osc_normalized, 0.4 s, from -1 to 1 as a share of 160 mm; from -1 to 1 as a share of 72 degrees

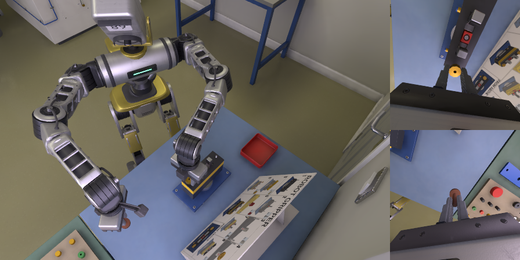R 588 -245 193, 0 0 -100, 90 -44 0, 11. L 541 -4 150, 0 0 -100, 89 46 0, 27. Base. Camera 887 -154 965, -52 26 -81, 44 90 0

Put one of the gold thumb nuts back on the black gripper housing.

[0.000, 0.000, 0.000, 0.000, 0.000, 0.000, 0.89, 0.003, 0.000, -0.063, 0.000, 0.000, 0.000, 0.75, 0.000, 0.000, 0.000]
